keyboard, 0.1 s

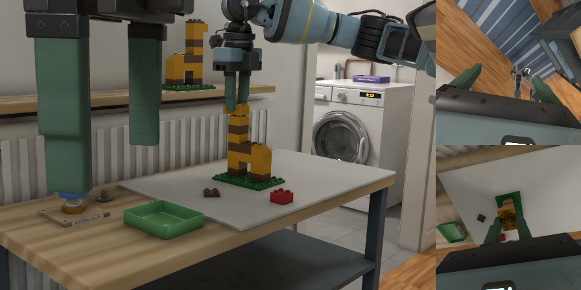R 44 131 1095, 0 100 1, 66 0 75, 30. L -61 62 299, 0 100 0, 16 0 99, 110. Base. Camera 1103, 1 20 98, 100 -3 0

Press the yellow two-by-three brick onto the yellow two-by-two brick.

R> f3 x29
